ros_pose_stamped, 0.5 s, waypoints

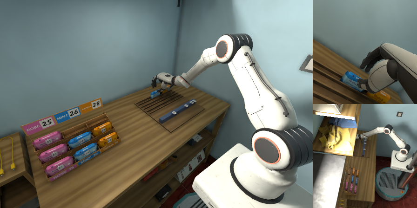R 873 -137 918, 49 6 -87, 86 11 50, 34, tips 21 39 177, 34 94 178, 9 94 178, -14 57 94, -30 56 84. Base. Camera 56 459 1493, 65 -48 -59, -57 -82 4
pose: {position: {x: 0.8734, y: -0.1374, z: 0.9178}, orientation: {x: 0.638, y: 0.726, z: 0.193, w: 0.170}}
gripper: {position: 0.0343}
thumb: {thumb_x: 0.0212, thumb_y: 0.0386, thumb_z: 0.1768}
index: {index_x: 0.0337, index_y: 0.0942, index_z: 0.1780}
middle: {middle_x: 0.0091, middle_y: 0.0943, middle_z: 0.1780}
ring: {ring_x: -0.0137, ring_y: 0.0575, ring_z: 0.0939}
little: {little_x: -0.0300, little_y: 0.0557, little_z: 0.0843}
base: {forward: 0.0000, left: 0.0000, turn_left: 0.000}

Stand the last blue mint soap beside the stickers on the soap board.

pose: {position: {x: 0.8764, y: -0.1398, z: 0.9182}, orientation: {x: 0.638, y: 0.724, z: 0.194, w: 0.175}}
gripper: {position: 0.0346}
thumb: {thumb_x: 0.0213, thumb_y: 0.0391, thumb_z: 0.1768}
index: {index_x: 0.0337, index_y: 0.0943, index_z: 0.1779}
middle: {middle_x: 0.0090, middle_y: 0.0950, middle_z: 0.1780}
ring: {ring_x: -0.0138, ring_y: 0.0574, ring_z: 0.0934}
little: {little_x: -0.0303, little_y: 0.0560, little_z: 0.0841}
base: {forward: -0.0001, left: 0.0002, turn_left: 0.000}
